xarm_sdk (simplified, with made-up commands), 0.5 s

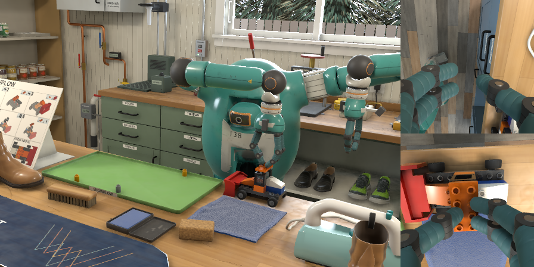R 457 71 123, 0 -2 -100, 34 94 -2, 7, tips 0 -13 146, 12 11 147, -12 11 147. L 401 314 172, 0 0 -100, 94 -35 0, 18, tips 0 18 146, 12 -18 147, -12 -16 147. Base. Camera 1728 71 541, -95 -15 -26, -17 99 4
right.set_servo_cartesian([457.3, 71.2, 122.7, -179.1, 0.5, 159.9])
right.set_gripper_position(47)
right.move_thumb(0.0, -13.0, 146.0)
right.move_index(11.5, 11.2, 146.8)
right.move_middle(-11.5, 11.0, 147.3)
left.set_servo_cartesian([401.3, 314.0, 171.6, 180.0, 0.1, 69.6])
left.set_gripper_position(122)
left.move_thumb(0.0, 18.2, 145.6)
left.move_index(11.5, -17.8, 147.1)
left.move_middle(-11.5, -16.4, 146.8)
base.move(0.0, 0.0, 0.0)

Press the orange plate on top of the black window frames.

right.set_servo_cartesian([458.3, 70.5, 120.5, -179.1, 0.5, 159.8])
right.set_gripper_position(0)
right.move_thumb(0.0, -0.9, 141.1)
right.move_index(11.5, 2.3, 142.9)
right.move_middle(-11.5, 1.0, 143.3)
left.set_servo_cartesian([401.6, 314.0, 171.7, 179.9, 0.1, 69.6])
left.set_gripper_position(125)
left.move_thumb(0.0, 18.1, 145.7)
left.move_index(11.5, -17.5, 147.0)
left.move_middle(-11.5, -16.6, 146.2)
